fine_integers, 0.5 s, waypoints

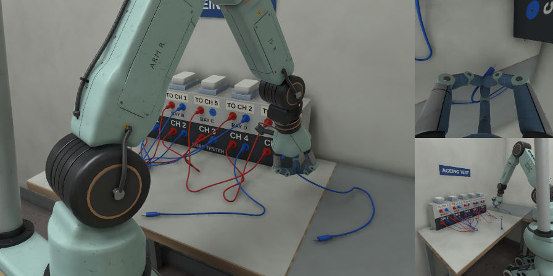R 457 -108 81, 32 -8 -95, 76 -57 30, 0, tips 0 -9 133, 6 3 131, -7 7 133. Base. Camera -275 -399 546, 71 56 -43, 61 -79 -3
45694,-10770,8146,25803,13210,3638,33,0,-865,13253,575,295,13055,-662,665,13330,0,0,0

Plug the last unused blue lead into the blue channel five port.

45885,-4397,7276,26374,8359,9753,0,0,35,12652,-474,-252,12314,587,-333,12188,11,5,2
